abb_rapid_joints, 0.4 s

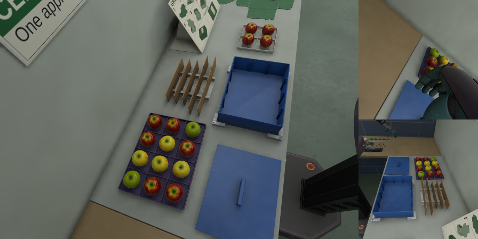R joints -94 39 -29 105 -34 32 101, 307 421 237, 0 0 -100, 100 0 0, 63, tips 15 7 125, 21 86 125, 4 86 125, -12 87 122, -27 88 109. Torso joints 868. Base. Camera 451 376 770, 27 -42 -87, -94 -33 -13
MoveAbsJ [-94.4,39.4,-29.0,105.4,-34.2,31.7,101.3], vmax, fine, tool0;
g_MoveTo 63.4;
Set_thumb [15.1,7.5,124.5];
Set_index [21.0,85.5,125.5];
Set_middle [4.0,86.2,125.4];
Set_ring [-12.4,87.0,121.8];
Set_little [-27.4,88.4,108.7];
Set_torso [868.3];
Set_base [0.0,0.0,0.0];

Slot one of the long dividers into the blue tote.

MoveAbsJ [-91.5,38.1,-39.3,119.9,-42.0,13.9,102.1], vmax, fine, tool0;
g_MoveTo 30.6;
Set_thumb [15.1,23.4,124.6];
Set_index [21.0,66.0,125.4];
Set_middle [4.1,67.1,125.5];
Set_ring [-12.4,67.9,121.8];
Set_little [-27.8,64.4,108.9];
Set_base [-0.1,0.0,0.0];
